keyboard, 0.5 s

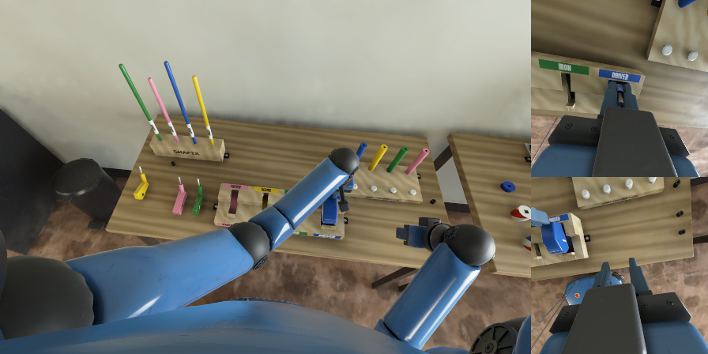R 387 684 237, 4 91 41, 99 0 -11, 34. L 216 762 404, 9 99 13, 99 -7 -11, 14. Base. Camera 872, 0 85 52, 100 0 0

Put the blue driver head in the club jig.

L> f6 w1 i1 x14
